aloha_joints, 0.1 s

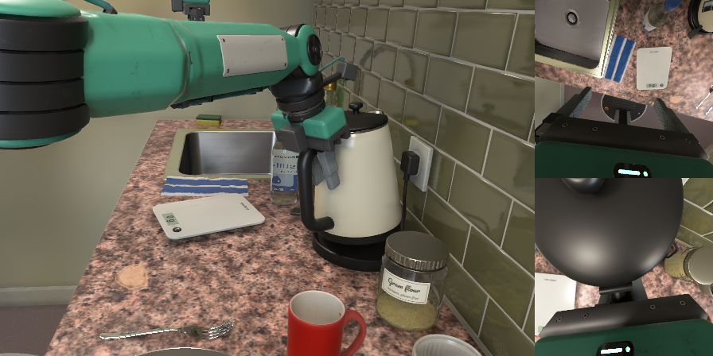R joints 83 38 -87 85 -108 69 -161, 746 -205 148, 36 10 -93, 48 -87 10, 23. L joints 102 31 -88 100 -78 96 -111, 569 105 307, 0 0 -100, 0 -100 0, 110. Torso joints 637. Camera 509 -831 403, 21 91 -36, 98 -21 3
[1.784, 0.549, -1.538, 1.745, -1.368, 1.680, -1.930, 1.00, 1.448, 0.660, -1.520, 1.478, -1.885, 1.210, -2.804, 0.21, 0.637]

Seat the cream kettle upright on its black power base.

[1.785, 0.552, -1.537, 1.749, -1.369, 1.680, -1.928, 1.00, 1.436, 0.675, -1.518, 1.495, -1.916, 1.172, -2.789, 0.00, 0.638]
